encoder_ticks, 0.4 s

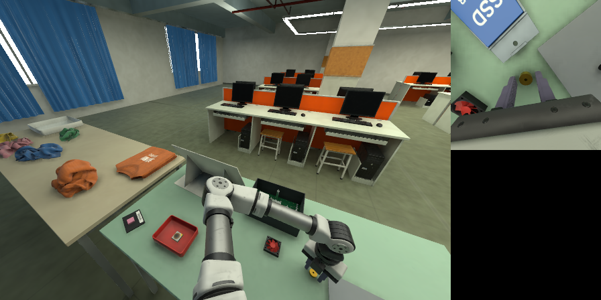R joints -21 87 103 121 99 80 -57, 549 -260 20, 0 0 -100, -70 -71 0, 36. Torso joints 655. Base. Camera 259 15 670, 85 14 -51, 16 -99 0
1814,3040,3220,3430,3180,2962,1395,36,655,0,0,2048

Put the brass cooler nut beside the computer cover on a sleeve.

1814,3036,3228,3428,3187,2957,1396,0,655,0,0,2048
